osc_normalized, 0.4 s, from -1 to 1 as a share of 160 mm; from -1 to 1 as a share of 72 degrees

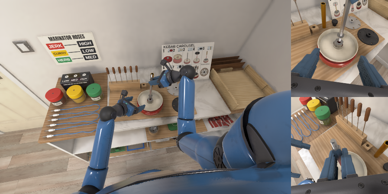R 581 -227 1146, 54 57 -62, 73 -69 0, 14. L 511 -109 1075, 45 -70 -56, -84 -54 0, 85. Base. Camera 100 -24 1709, 56 -19 -81, -32 -95 0

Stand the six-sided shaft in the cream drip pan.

[-0.006, 0.012, -0.037, 0.000, 0.000, 0.000, 0.86, 0.000, 0.000, 0.000, 0.000, 0.000, 0.000, -0.80, 0.000, 0.000, 0.000]
